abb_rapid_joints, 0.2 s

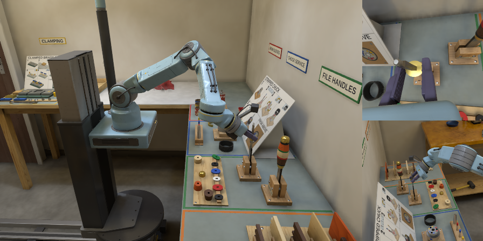R joints 8 59 -59 93 -41 -90 -88, 624 -354 173, 79 12 -60, 15 -99 1, 28. Torso joints 514. Base. Camera 419 -1148 592, -6 91 -41, 100 6 -2
MoveAbsJ [8.3,58.7,-59.2,93.2,-41.5,-90.2,-87.9], vmax, fine, tool0;
g_MoveTo 27.5;
Set_torso [513.7];
Set_base [0.0,0.0,0.0];

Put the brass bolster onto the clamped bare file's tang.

MoveAbsJ [8.8,60.9,-57.9,93.9,-39.2,-90.1,-90.3], vmax, fine, tool0;
g_MoveTo 21.7;
